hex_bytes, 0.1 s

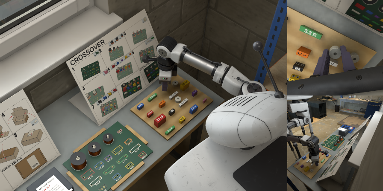R 90 1359 1163, 0 100 1, 9 -1 100, 25. Base. Camera 2180, 0 77 63, 100 0 0

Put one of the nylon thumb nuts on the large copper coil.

8867797657FD80C697FFF800800800
